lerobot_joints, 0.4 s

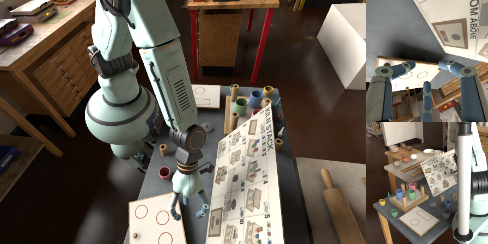R joints 40 36 120 87 -19 -58, 318 -397 91, 2 -50 -87, 31 -82 48, 56, tips 0 -36 147, 31 18 147, -31 18 147. Torso joints 312. Base. Camera 386 -554 705, -18 62 -76, 98 18 -9
{"j1.pos": 39.8, "j2.pos": 36.5, "j3.pos": 120.1, "j4.pos": 87.1, "j5.pos": -18.6, "j6.pos": -57.8, "grip.pos": 39, "thumb_x.pos": 0.0, "thumb_y.pos": -35.7, "thumb_z.pos": 146.6, "index_x.pos": 30.9, "index_y.pos": 17.9, "index_z.pos": 146.5, "middle_x.pos": -31.0, "middle_y.pos": 18.0, "middle_z.pos": 146.9, "t1.pos": 312.4, "forward.pos": 0.0, "left.pos": 0.0, "turn_left.pos": 0.0}

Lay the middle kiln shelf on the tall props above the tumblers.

{"j1.pos": 37.8, "j2.pos": 38.2, "j3.pos": 117.3, "j4.pos": 98.8, "j5.pos": -24.7, "j6.pos": -51.6, "grip.pos": 39, "thumb_x.pos": 0.0, "thumb_y.pos": -34.9, "thumb_z.pos": 146.6, "index_x.pos": 31.0, "index_y.pos": 18.0, "index_z.pos": 146.4, "middle_x.pos": -30.5, "middle_y.pos": 18.0, "middle_z.pos": 146.2, "t1.pos": 312.4, "forward.pos": -0.2, "left.pos": 0.0, "turn_left.pos": 0.0}
